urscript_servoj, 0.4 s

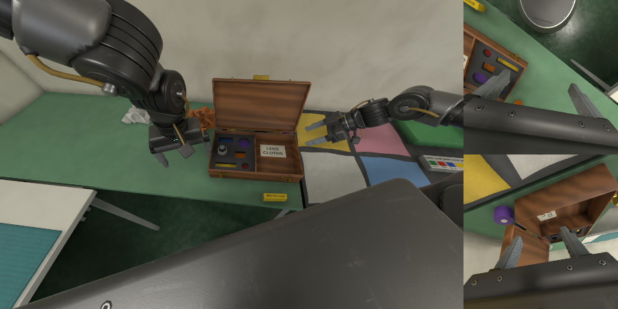R joints 94 91 -109 111 -40 22 55, 428 -448 133, 36 60 -71, -86 52 0, 72. L joints 138 -3 -125 121 -36 25 -149, 386 29 247, 0 0 -100, 0 100 0, 110. Torso joints 729. Base. Camera 118 -22 613, 54 -17 -83, -29 -96 0
servoj([1.6367, 1.5942, -1.9047, 1.9289, -0.7034, 0.3920, 0.9634]) # right
rq_move(89) # right
servoj([2.4096, -0.0453, -2.1778, 2.1176, -0.6238, 0.4363, -2.6017]) # left
rq_move(0) # left
set_torso([0.729])
set_base([0.000, 0.000, 0.0000])

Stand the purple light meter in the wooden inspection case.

servoj([1.6881, 1.4314, -2.0199, 1.4472, -0.8811, 0.7861, 0.5178]) # right
servoj([2.4090, -0.0447, -2.1794, 2.1151, -0.6239, 0.4385, -2.6048]) # left
